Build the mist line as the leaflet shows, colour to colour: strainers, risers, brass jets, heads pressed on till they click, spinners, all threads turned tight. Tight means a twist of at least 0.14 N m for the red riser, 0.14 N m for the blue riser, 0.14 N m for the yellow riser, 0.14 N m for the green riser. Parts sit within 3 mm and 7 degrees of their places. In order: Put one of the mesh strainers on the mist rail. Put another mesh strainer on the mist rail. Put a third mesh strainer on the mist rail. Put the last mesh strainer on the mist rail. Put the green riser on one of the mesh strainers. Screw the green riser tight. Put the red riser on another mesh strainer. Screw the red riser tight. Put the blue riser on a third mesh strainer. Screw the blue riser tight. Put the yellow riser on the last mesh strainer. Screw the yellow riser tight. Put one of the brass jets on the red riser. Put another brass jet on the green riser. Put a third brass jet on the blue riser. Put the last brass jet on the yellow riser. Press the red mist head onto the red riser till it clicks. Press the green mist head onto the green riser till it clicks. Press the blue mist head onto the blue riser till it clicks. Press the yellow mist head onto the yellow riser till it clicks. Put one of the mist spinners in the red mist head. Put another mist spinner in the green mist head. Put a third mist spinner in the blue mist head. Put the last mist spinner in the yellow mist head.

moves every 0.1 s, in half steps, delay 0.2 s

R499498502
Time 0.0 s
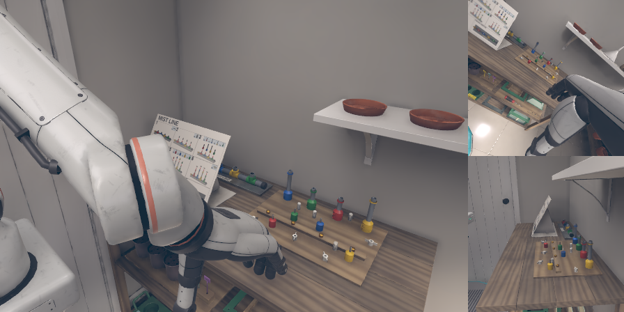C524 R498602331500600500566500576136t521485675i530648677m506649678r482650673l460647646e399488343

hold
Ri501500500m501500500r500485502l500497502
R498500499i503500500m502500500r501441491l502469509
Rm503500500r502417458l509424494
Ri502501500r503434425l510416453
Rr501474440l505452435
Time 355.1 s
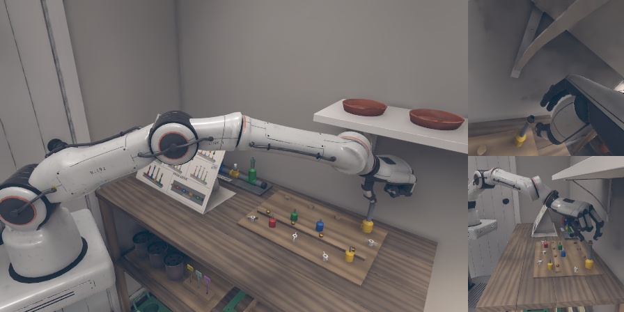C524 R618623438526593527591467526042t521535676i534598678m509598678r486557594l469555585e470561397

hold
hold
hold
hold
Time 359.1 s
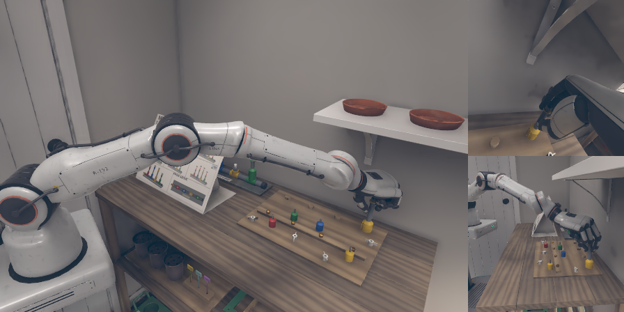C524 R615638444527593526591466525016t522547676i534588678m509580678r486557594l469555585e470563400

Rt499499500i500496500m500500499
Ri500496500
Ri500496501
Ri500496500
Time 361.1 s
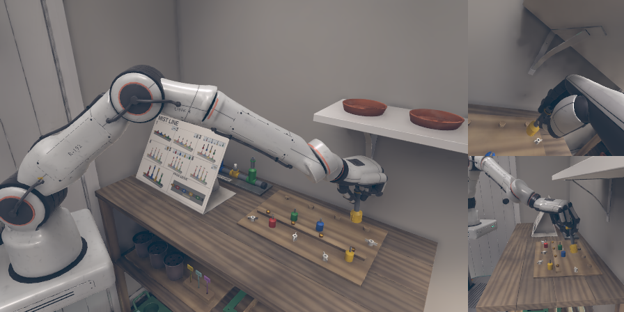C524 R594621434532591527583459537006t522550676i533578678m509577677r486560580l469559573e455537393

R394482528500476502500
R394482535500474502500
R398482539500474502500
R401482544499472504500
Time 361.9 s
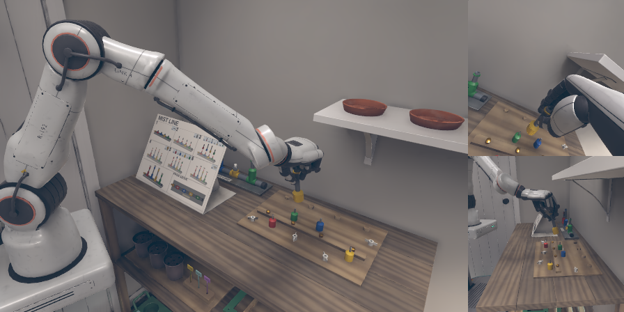C524 R547611450522591536563459566006t522550677i533577677m509577677r486561579l469559572e427515392

R421476573496464509500
R434476580494464511500t500514495i499496499
R442472590491462512500
R453474594489460512500
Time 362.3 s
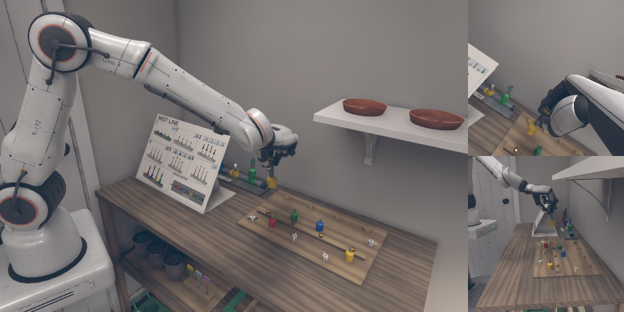C524 R530607466509593536546464581006t522550676i533577678m509577677r486561579l469559572e423513395

R459478598490460510500
R462486600492462509500
R463490605492462507500
R467496605493462505500
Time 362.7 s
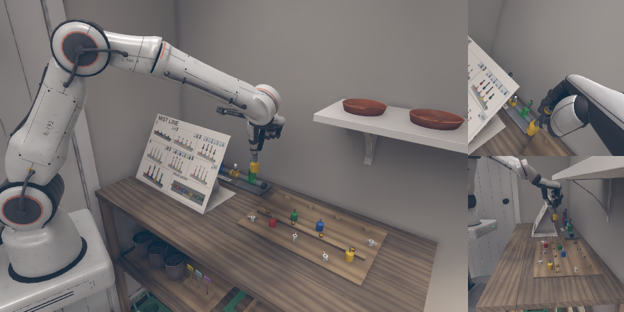C524 R521602487493596528523474594006t522550676i533577678m509577677r486561579l469559572e429518403

R471504608495462503500
R474514605498464500500
R474522603500468500500
R473532599500476498500
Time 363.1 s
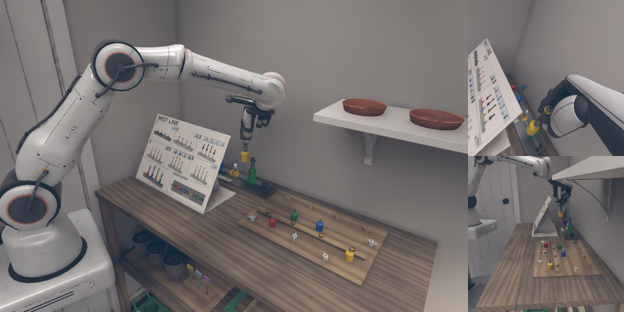C524 R514604510485597520496479598006t522550676i533577678m509577677r486562579l469559572e441529416

R472544592503486497500
R475548568
R483548539504502499500
R492534517504504499500
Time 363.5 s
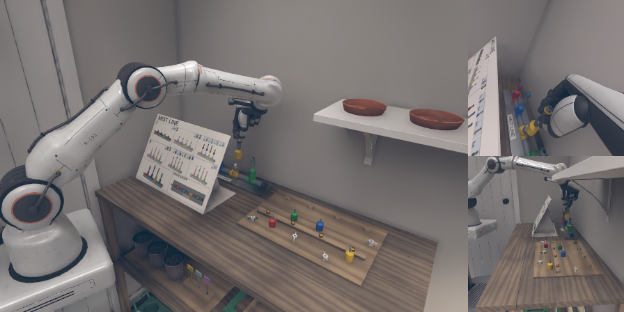C524 R508613529483597517483480596006t522550676i533577678m509577677r486562579l469559572e446541428

R497516503
Rt499514496
Rt498512496i500497499
Rt498510497i500498499m499495497
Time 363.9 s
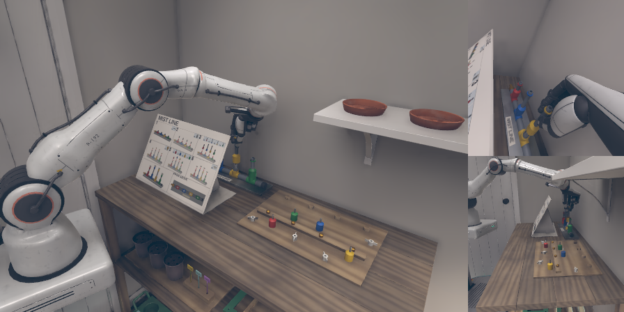C524 R507618532484597519484479596006t522550676i533577678m509577677r486562579l469559572e445541429

hold
Rt499510497i500499500m500495498
hold
hold
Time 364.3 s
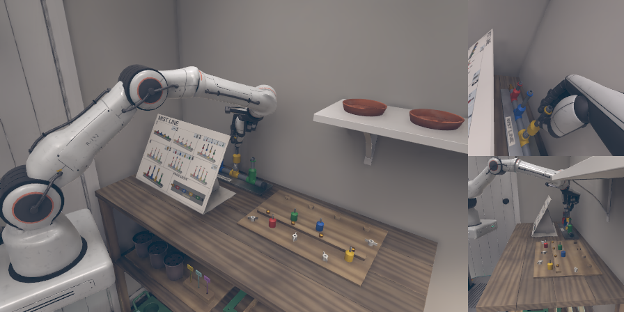C524 R507618532484597519484479596006t521550676i534577678m508577677r486562579l469559572e445541429

hold
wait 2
R501498496
hold
hold
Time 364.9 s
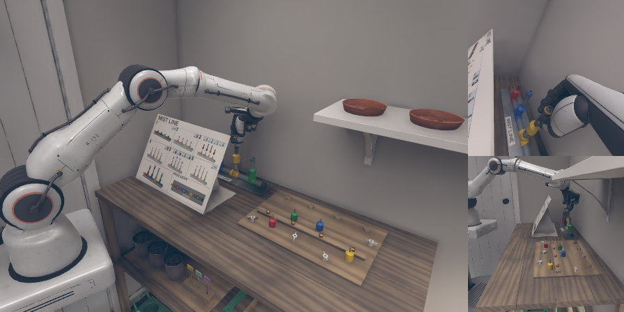C524 R507618532484597519484478596007t521550676i534578678m509578677r486562579l469559572e445541429

hold
R497500497498500502500
R495506497493500503500
R495518497
R497526497
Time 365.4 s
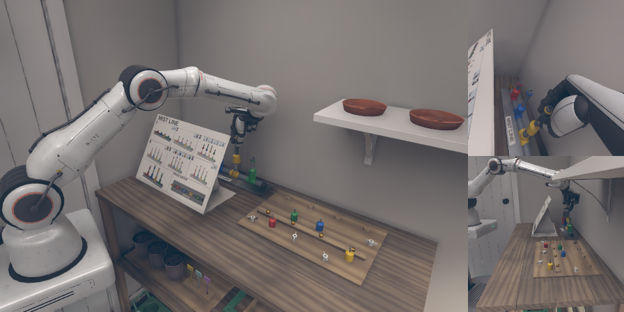C524 R507618531484597518485479597007t521550676i534578678m509578677r486562579l469559572e445541429

R498526498
R498518498
R498514498
R498512498t500510497i499498499m499493497
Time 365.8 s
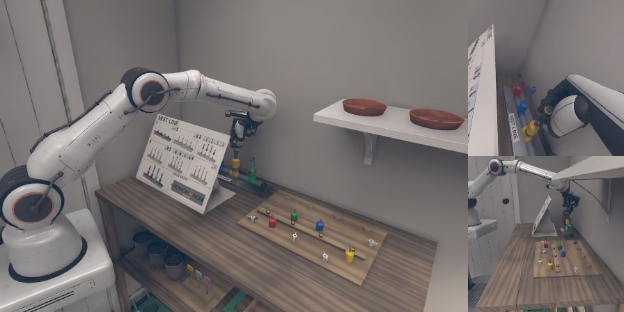C524 R507624531483597516485481597007t521550676i534578678m509578677r486562579l469559572e446543430

hold
hold
R500498498500500500500t500511497i499497499
Rt501512497i499496499m499493497
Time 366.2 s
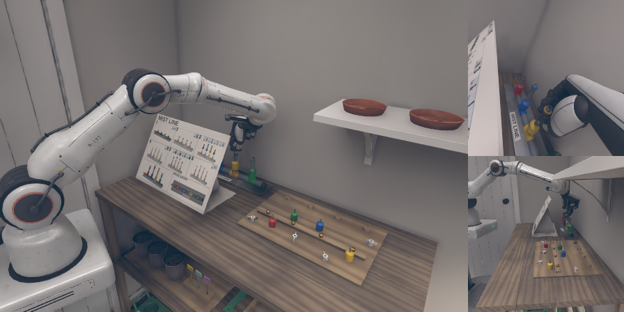C524 R506626531483597516485481597006t521550676i534578678m509577677r486562579l469559572e446543431

R500498498500504500500t501514496m499492496
R498498498505520497500
R497496497507540495500i499495498
R497496497505554497500t500513496m500494498
R497496497500558498500
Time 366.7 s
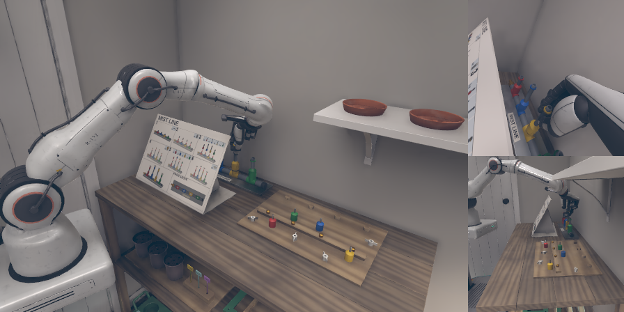C524 R506626531485597519495480598005t522551676i534578678m508576676r486562579l469559572e445540429

R497496497500558498500
R497498497500552498500
R498498498500532498500
hold
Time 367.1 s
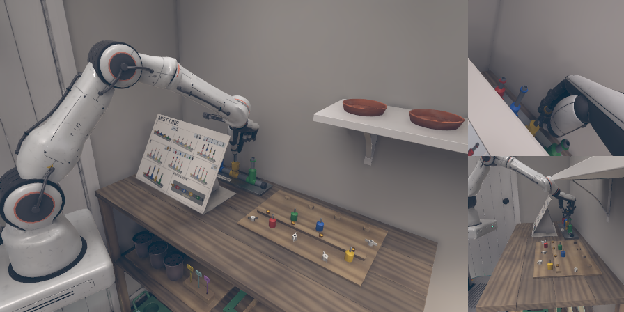C524 R506626531495597524535479591005t521551676i534578678m508576677r486562579l469559572e432527424

Rt500511497i499496499m500495498
Rt500512496m500494497
Rt500510497m500495498
Rt500503499i499499499m500498499
R500496498500498498500t500499500i500501500m500501500
R500496498500496498500t500499500
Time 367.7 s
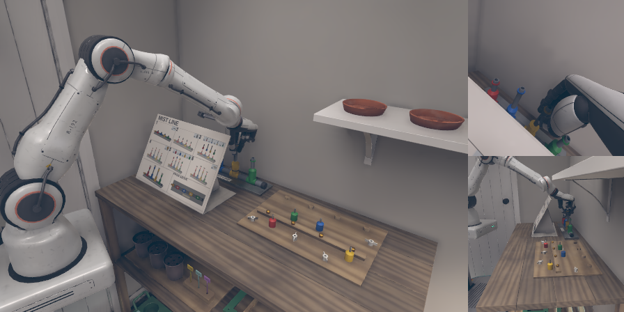C524 R506626531498597524543479588005t521551676i534578678m508576677r486562579l469559572e428524423

R500496498500496500500t500499500i500502500m500502500
R500498500496498501500t500498500i500502500m500503500
R498496502490498500500t500495500i500508500m500508500r500499502l500499502
R496496501484500499500t500493500i500508500m500510500r500500505
